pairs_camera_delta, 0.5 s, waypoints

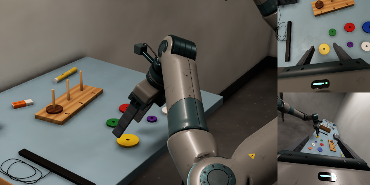R 227 -342 1365, -54 55 -63, -83 -46 31, 128. L -28 83 1097, -44 66 61, 52 -36 77, 84. Camera 607, 2 -90 -44

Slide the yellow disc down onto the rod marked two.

R: position x=+0 y=+0 z=+0 rotation rx=+0.0 ry=+0.0 rz=+0.1 | L: position x=-1 y=+33 z=+14 rotation rx=+0.4 ry=+0.0 rz=+0.1 grip=-11
